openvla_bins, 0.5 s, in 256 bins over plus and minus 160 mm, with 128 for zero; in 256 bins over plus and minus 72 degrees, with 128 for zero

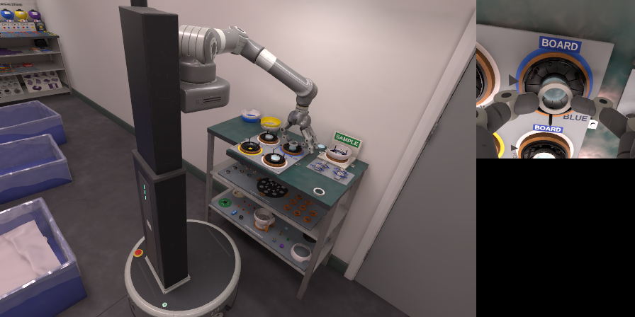R 286 -80 1350, -9 85 53, 80 38 -47, 37, tips 0 -32 158, 30 111 167, 0 28 160, -30 111 168. Base. Camera 674, 9 -84 -53

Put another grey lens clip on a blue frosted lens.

125 141 136 128 128 128 38 128 128 128 128 128 128 128 128 128 128 128 128 128 128 128
